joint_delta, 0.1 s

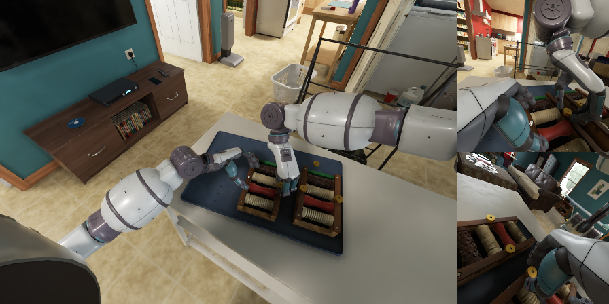R joints 102 16 -109 85 109 -97 -142, 591 -15 858, 0 0 -100, -87 -49 0, 26, tips 21 35 153, 34 81 154, 9 81 154. L joints 19 36 -17 119 49 -48 35, 585 106 857, 2 -67 -74, -99 7 -9, 78, tips 26 -10 154, 34 -109 155, 10 -109 154. Torso joints 506. Camera 170 28 1472, 61 23 -76, 36 -93 0

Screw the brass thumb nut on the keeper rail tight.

R501499500499500500501501t500500500i499500500m500499500 L499499498498498502497503t495503500i500500500m499500500
